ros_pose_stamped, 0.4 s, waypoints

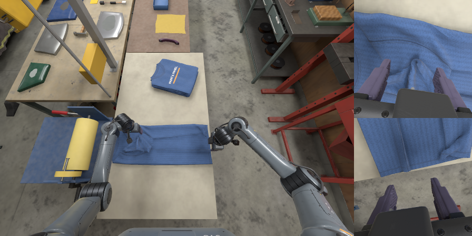R 369 -214 155, 0 0 -100, 100 0 0, 60. L 461 279 94, 1 0 -100, 0 -100 0, 75. Base. Head 0 69. Camera 216 0 980, 36 0 -93, 0 -100 0
right_pose: {position: {x: 0.3691, y: -0.2143, z: 0.1552}, orientation: {x: -0.708, y: -0.706, z: -0.002, w: 0.000}}
right_gripper: {position: 0.0600}
left_pose: {position: {x: 0.4605, y: 0.2791, z: 0.0940}, orientation: {x: -1.000, y: -0.001, z: -0.004, w: 0.002}}
left_gripper: {position: 0.0750}
base: {forward: 0.0000, left: 0.0000, turn_left: 0.000}
head: {pan: 0.000, tilt: 1.201}

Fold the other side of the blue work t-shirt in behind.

left_pose: {position: {x: 0.4457, y: 0.2772, z: 0.1009}, orientation: {x: -1.000, y: -0.001, z: -0.002, w: 0.001}}
